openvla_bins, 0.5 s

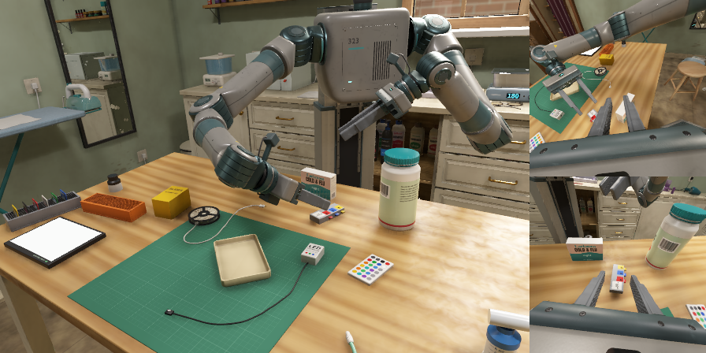R 123 57 930, 70 30 65, 58 28 -76, 59. L 212 -115 991, -78 55 31, 8 -40 91, 26. Camera 483, -7 -92 -39

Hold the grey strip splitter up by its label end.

137 151 141 127 127 126 117 128 128 128 128 128 128 53
